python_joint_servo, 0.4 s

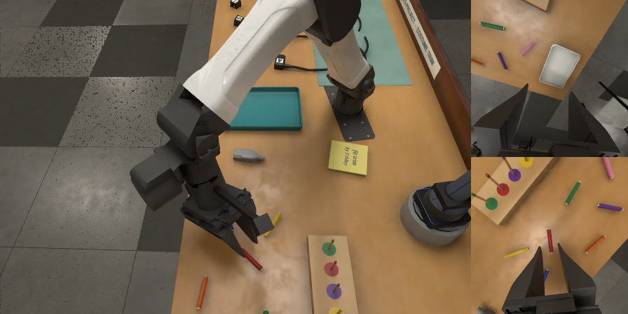R joints 34 34 84 60 67 82, 340 21 47, -20 34 -92, 74 67 8, 30. L joints 1 22 77 79 91 1, 396 297 129, 5 2 -100, -1 100 2, 75. Camera 356 232 593, -2 -59 -81, -99 11 -5
right.servo_j([0.599, 0.597, 1.464, 1.052, 1.168, 1.426])
right.gripper.move(0.030)
left.servo_j([0.013, 0.378, 1.335, 1.379, 1.588, 0.024])
left.gripper.move(0.075)

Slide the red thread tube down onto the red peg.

right.servo_j([0.595, 0.642, 1.475, 1.016, 1.185, 1.498])
